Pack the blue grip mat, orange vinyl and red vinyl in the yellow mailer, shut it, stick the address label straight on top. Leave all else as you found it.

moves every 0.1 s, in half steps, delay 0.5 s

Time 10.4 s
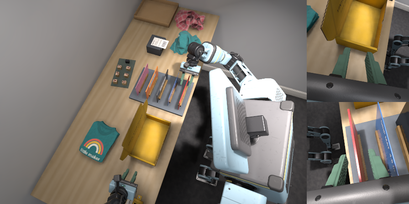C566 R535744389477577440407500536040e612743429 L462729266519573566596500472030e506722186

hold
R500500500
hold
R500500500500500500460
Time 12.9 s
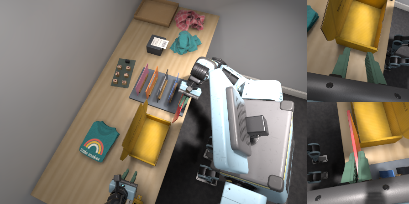C566 R525732347460575447409476535004e585743421 L462729266519573566596500472030e506722186

R390512446508500519500
R389512453506500518500
R397510459506500518500
R420508469504500514500
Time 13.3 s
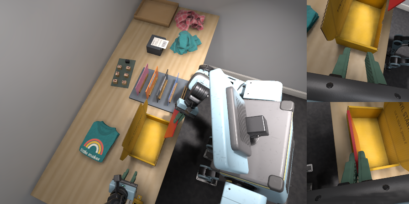C566 R514732325449571451414460533004e567743409 L462729266519573566596500472030e506722187

R448506482504502508500
R475504493502502504500
R490502500
hold
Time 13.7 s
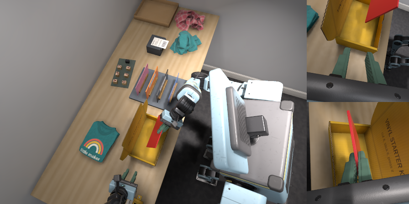C566 R492735313440565454420448530004e556742396 L462729266519573566596500472030e506722187

hold
hold
hold
R496514502502500501500
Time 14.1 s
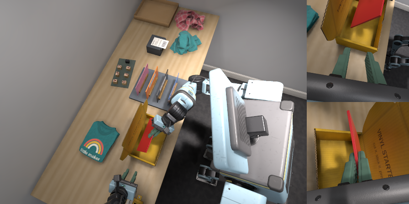C566 R482735309436563456424443530004e551741390 L462729266519573566596500472030e506722186

R493530502
R488548503502498504500
R483562505501498506500
R482566506501500506500
R482562506502500504500
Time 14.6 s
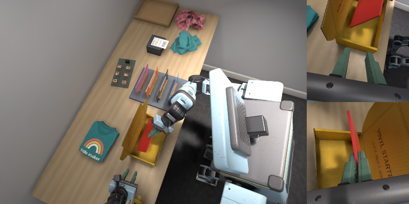C566 R482736309436563456424443530004e551742390 L462729266519573566596500472030e506722186

R483552505
R486542504
R490530503
R495520503
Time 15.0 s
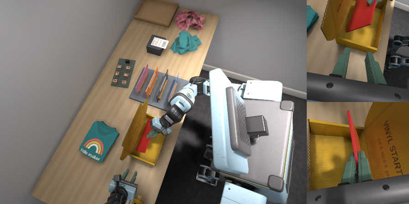C566 R479747310434561456425440528004e554747390 L462729266519573566596500472030e506722186

R497510500
hold
hold
hold
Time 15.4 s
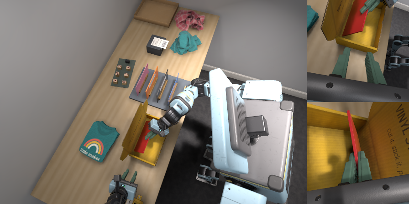C566 R476758311433561457426439528004e558752390 L462729266519573566596500472030e506722186

R500498500500500500536
hold
hold
hold
hold
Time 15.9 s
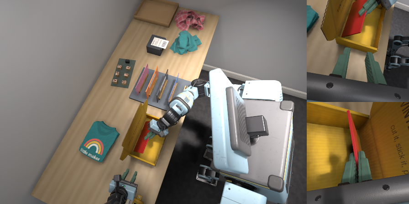C566 R475760311433561457426439528004e558754390 L462729266519573566596500472030e506722186

hold
R500502503501502498500
R501502506503504492500
R500502510508508486500
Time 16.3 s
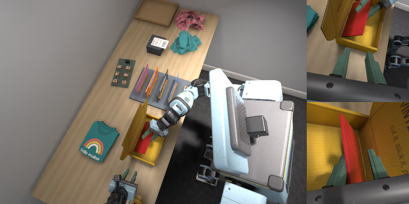C566 R475760311433561457426439528040e558754390 L462729266519573566596500472030e506722186

R500506513511512480500
R505512509513514474500
R510514503514514473500
R515516497515514471500
R517518495515512471500
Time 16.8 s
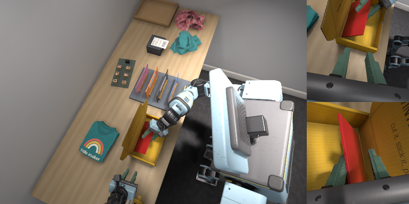C566 R475760312435564459424441528040e558753390 L462729266519573566596500472030e506722186

R515522494515512471500
R515526494514510470500
R516528492514508470500
R521528493512508472500
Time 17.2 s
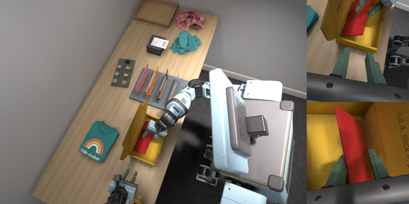C566 R477763313445579472417453531040e552748386 L462729266519573566596500472030e506722186

R522524492511506476500
R519518492508504481500
R514510496504502488500
hold
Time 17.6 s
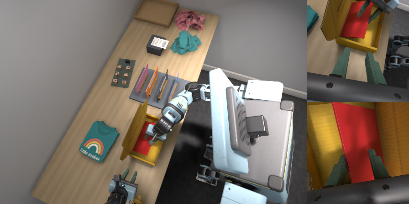C566 R480768312462591485411469534040e547743378 L462729266519573566596500472030e506722186

hold
hold
R498488499
R500470500
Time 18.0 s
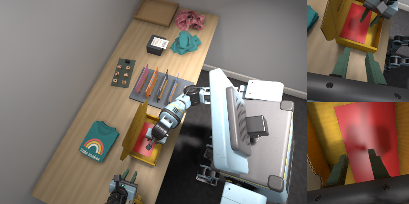C566 R484772310478597493408482535040e544741371 L462729266519573566596500472030e506722186

R502448501
R502432507497500500500e489452514
R509432525494500501500e495442542
R518442548492500501500e509458566
R528462574486498499500
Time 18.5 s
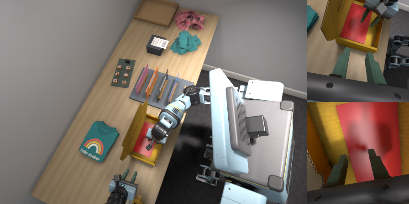C566 R485772310479597494408482535040e544741371 L462729266519573566596500472030e506722186

R536474593483498499500
R540484601480498499500
R542486602479498501500
R542486605479498501500
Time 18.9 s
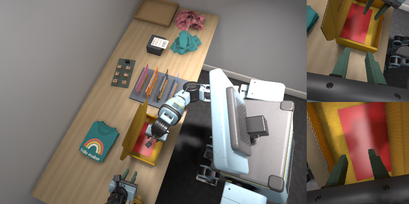C566 R486759312478597492408482536040e542731375 L462729266519573566596500472030e506722186

R540484604480498499500
R540484604480498499500
R542484602482498501500
R543484603482498501500
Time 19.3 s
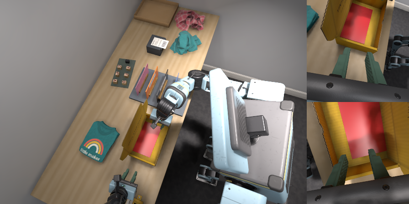C566 R493752331478595480408486536040e551733394 L462729266519573566596500472030e506722186

R540484604480498499500
R539484602480498499500
R539484602480498499500
R540484598482500501500
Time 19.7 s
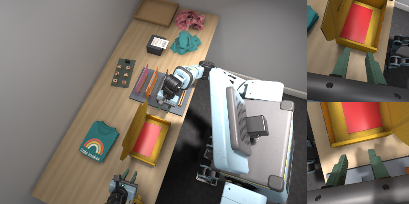C566 R502748353477591465408491537040e568737413 L462729266519573566596500472030e506722186

R536486590482500501500
R526488567487498500500
R516492544493498499500
R508498519
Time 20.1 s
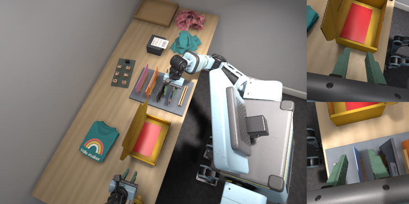C566 R511745376477584451407496537040e586737424 L462729266519573566596500472030e506722186

hold
R500500500500500500500
hold
R498502499
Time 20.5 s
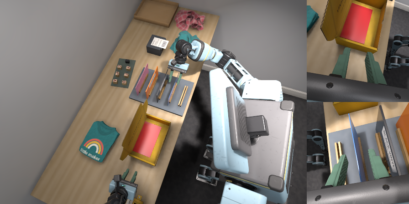C566 R518741395476577441407499536040e598736429 L462729266519573566596500472030e506722186

R498508493
R496514486
R492522478
R490530471
R489536468
R491534470500502500500
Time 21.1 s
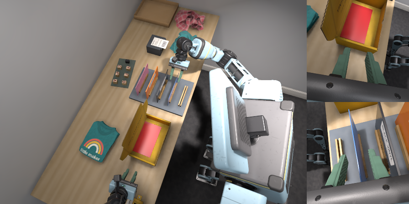C566 R519741397477576440407500536040e600736430 L462729266519573566596500472030e506722186

R492526478
R495518483
R496508492
hold
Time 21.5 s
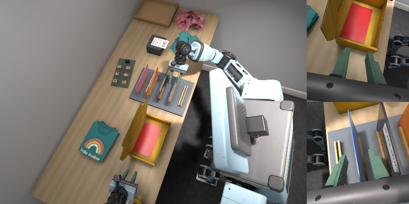C566 R518746393477576440407500536040e599738429 L462729266519573566596500472030e506722186

R500500500
hold
R500500500500500500460
hold
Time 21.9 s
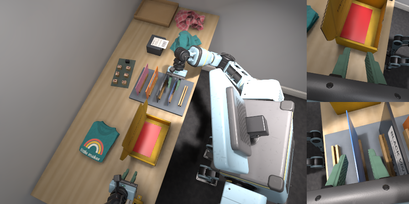C566 R516751388476576440407500537040e599741428 L462729266519573566596500472030e506722186

hold
hold
hold
hold
R500498500
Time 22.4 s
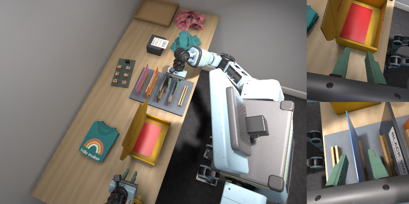C566 R516752388476576440407500537032e599742427 L462729266519573566596500472030e506722186

R500488500
R500474497
R497456490500500503500
R494444475501500506500
R490440451504498508500
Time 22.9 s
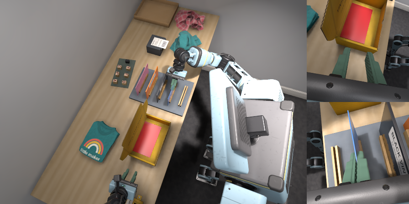C566 R516752388476576440407500537001e598742427 L462729266519573566596500472030e506722186

R485442429506498512500
R480454410506498518500
R477466400507500521500e446502475
R476478395508500522500
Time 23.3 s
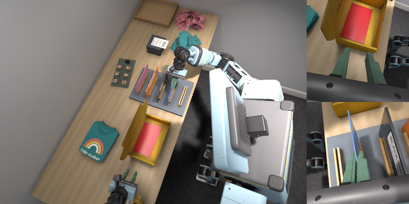C566 R515746387476576440407499537001e597740428 L462729266519573566596500472030e506722186

R475488390508500522500
R476494389507500521500
R475498390507500521500
R466502394508500522500
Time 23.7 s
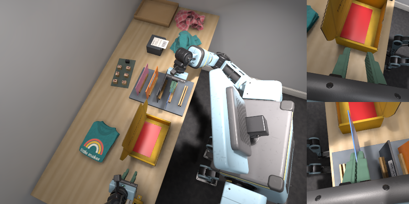C566 R512735373470576443407490535001e589737426 L462729266519573566596500472030e506722186

R456506398508500522500
R442508406507500523500
R432510413507500523500
R428510420507500521500
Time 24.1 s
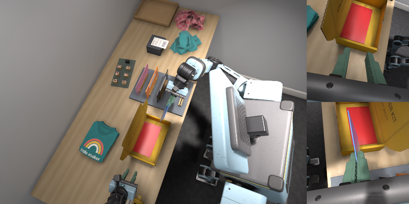C566 R507732349458574447410473535001e576738418 L462729266519573566596500472030e506722186

R433510429508500519500
R450508447506500515500
R468506467503500510500
R484504488
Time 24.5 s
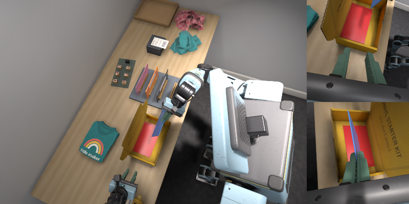C566 R498733327446569452416457532001e562739406 L462729266519573566596500472030e506722186

R495502496
R499500502502500501500
hold
R499502502
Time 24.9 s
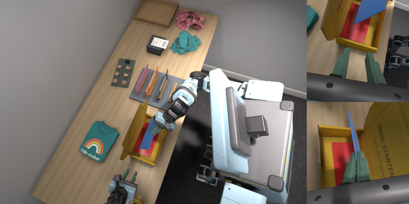C566 R484735311437564455422444530001e552739393 L462729266519573566596500472030e506722186

R496512502
R490528503500500503500
R485546503502500504500
R481560505502500504500
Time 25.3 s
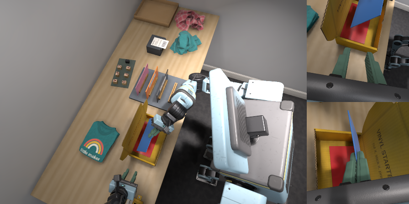C566 R482735309436563455424443529001e551739391 L462729266519573566596500472030e506722186

R481564505502500504500
R482560504502500504500
R483552505502500504500
R486542504
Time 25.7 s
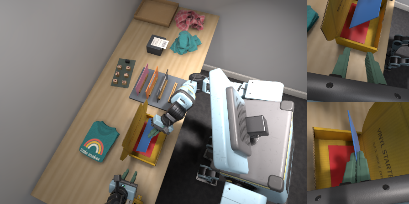C566 R481738310435562456424442529001e552741392 L462729266519573566596500472030e506722186

R489530504
R492520504
hold
hold
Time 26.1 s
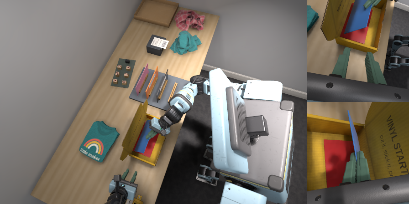C566 R478750310434561457426439528001e556748392 L462729266519573566596500472030e506722186

hold
hold
R500500500500500500539
hold
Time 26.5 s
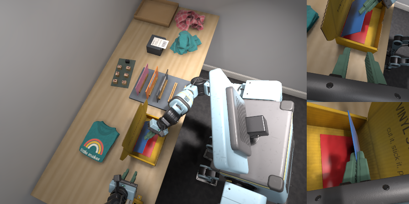C566 R475758311433560457427438528001e557751391 L462729266519573566596500472030e506722186

hold
hold
hold
hold
R500500500501500498500
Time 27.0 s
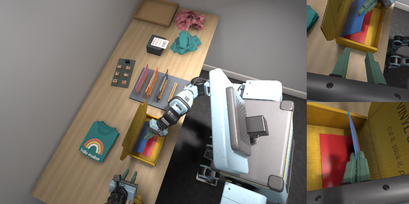C566 R474758311433560457427438528005e557751391 L462729266519573566596500472030e506722186

R500502503502502494500
R499502507506506489500
R501506511509510482500
R505510509511512476500
R509512505514514473500
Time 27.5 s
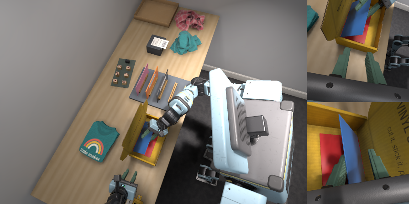C566 R474758311433560457427438528040e557751391 L462729266519573566596500472030e506722186

R513516500515514471500
R515518497515512471500
R518520494515512471500
R516524492515510471500
